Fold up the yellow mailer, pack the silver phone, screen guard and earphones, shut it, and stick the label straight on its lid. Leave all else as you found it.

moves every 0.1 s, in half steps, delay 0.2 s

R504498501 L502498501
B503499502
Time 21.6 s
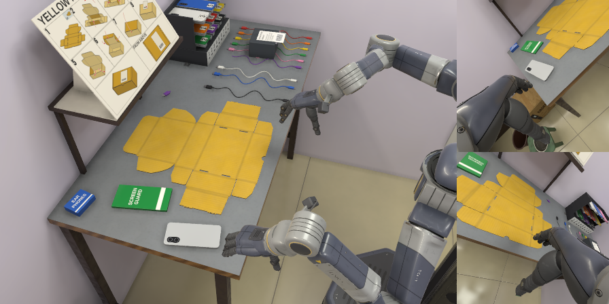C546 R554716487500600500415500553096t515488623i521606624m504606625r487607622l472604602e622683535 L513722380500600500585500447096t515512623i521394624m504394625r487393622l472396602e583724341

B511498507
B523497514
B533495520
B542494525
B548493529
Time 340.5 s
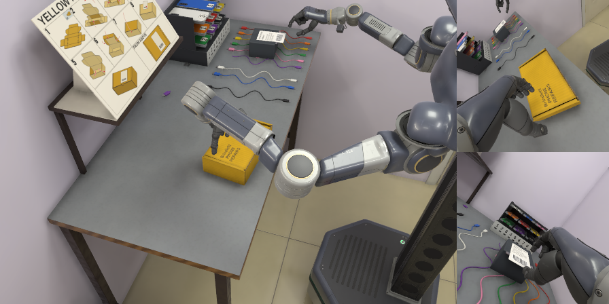C546 R569722638433572517430431518021t515522624i516572625m506543574r490540566l479539559e677716576 L492716470495599487465486407076t515499625i521408626m504407625r488407621l472406607e537677404

R485536502505500518500
R478526504505500512500
R474512505504500507500
R474504505
R474498505
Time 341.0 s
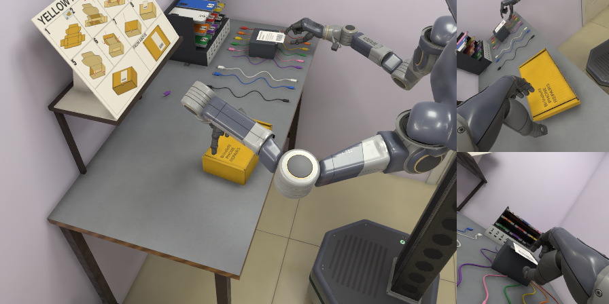C546 R564732640421558520444418514021t515522624i516572625m506543574r490540566l479539559e667730567 L492716470495599487465486407076t515499625i521408626m504407625r488407621l472406607e537677404

R476496505
R485498502
hold
R501496498
hold
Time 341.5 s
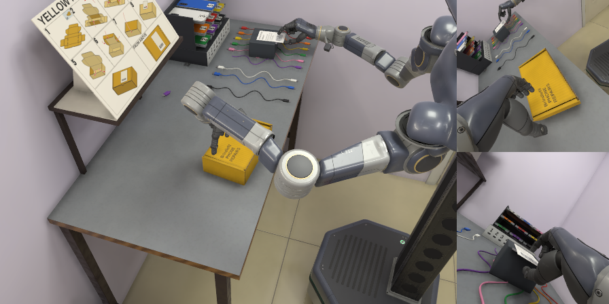C546 R558732641421557520444418514021t515522624i516572625m506543574r490540566l479539559e661729569 L492716470495599487465486407076t515499625i521408626m504407625r488407621l472406607e537677404

hold
hold
R502496499
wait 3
Rt500504500i500497500
R501496498
R501494498t500504500
R501492498t500504500i500497500
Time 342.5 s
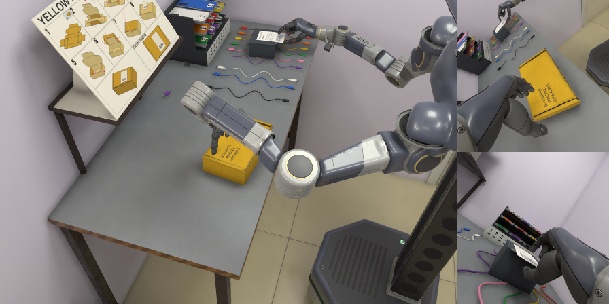C546 R558732641421557520444418514020t515522624i516572625m506543574r490540566l479539559e661729569 L492716470495599487465486407076t515499625i521408626m504407625r488407621l472406607e537677404

hold
R501496498t499503500i499497500
R501494498t499503500i499497500
Rt500503500i500497500
R501494498t500503500i500496500
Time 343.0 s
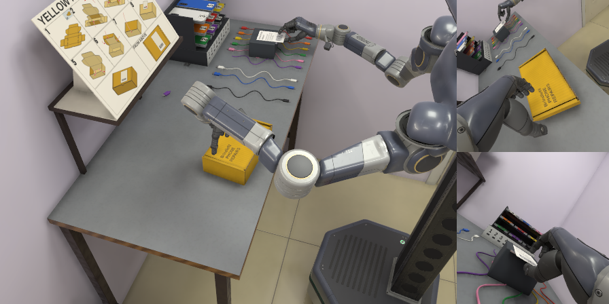C546 R558731641421557521444418514012t515528624i516568625m506543574r490540566l479539559e661729569 L492716470495599487465486407076t515499625i521408626m504407625r488407621l472406607e537677404

Rt500503500i500496500
Rt500503500i500496500
Rt500503500i500496500
Rt500503500i500496500
Rt500503500i500496500
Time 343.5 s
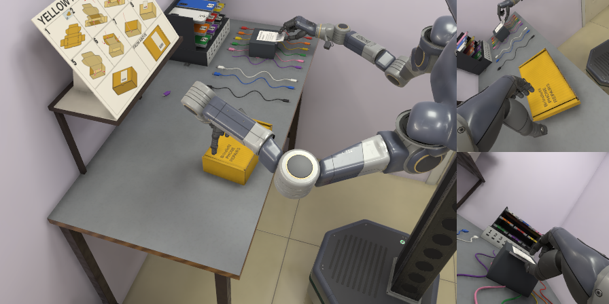C546 R558730641421557520444418514005t515533624i515562625m506543574r490540566l479539559e661728570 L492716470495599487465486407076t515499625i521408626m504407625r488407621l472406607e537677404

Rt500503500i500496500
Rt500504500i501496500
Ri501496500
Rt500504500i501496500
Rt500504500i500496500
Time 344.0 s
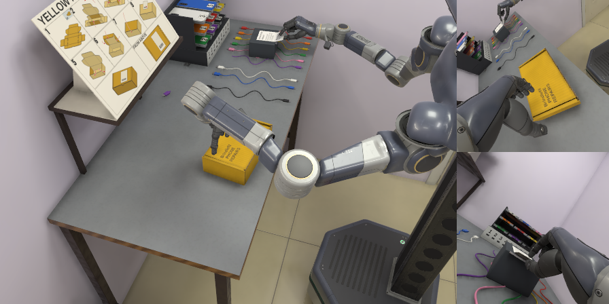C546 R558730641421557520444418514000t515537624i516557625m506543574r490540566l479539559e661728570 L492716470495599487465486407076t515499625i521408626m504407625r488407621l472406607e537677404

Rt500504500i500496500
Rt500504498i500495498m500500499
R501498498t501511496i502488495m500500497r500501498l500500498
Rt502518492i504482491r500500497
Rt502518492m500500497r500500497l501500497
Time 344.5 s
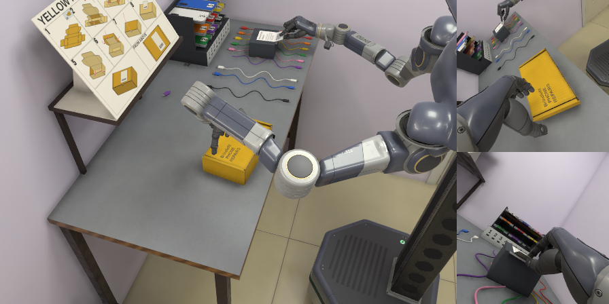C546 R558730641421557520445418514000t515540625i516553626m506543574r490540566l479539559e661728570 L492716470495599487465486407076t515499625i521408626m504407625r488407621l472406607e537677404

Rt502519492i503482492m500500497r500500497
R509496496m500500497r500500497l501501498
R521496492m500500497r500500497l500500498e518500497
R530494490t501517493i502481491m500500497r500500497l500500498
R532494491
